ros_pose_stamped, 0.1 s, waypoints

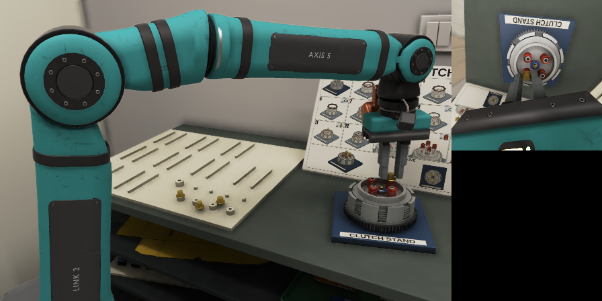R 477 -487 965, 0 -1 -100, -37 93 0, 20. Camera -292 -443 1312, 86 35 -37, 35 -94 -6
pose: {position: {x: 0.4769, y: -0.4870, z: 0.9652}, orientation: {x: 0.187, y: -0.982, z: 0.003, w: 0.002}}
gripper: {position: 0.0198}

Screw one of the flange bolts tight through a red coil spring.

pose: {position: {x: 0.4763, y: -0.4871, z: 0.9654}, orientation: {x: 0.196, y: -0.981, z: 0.002, w: 0.002}}
gripper: {position: 0.0192}
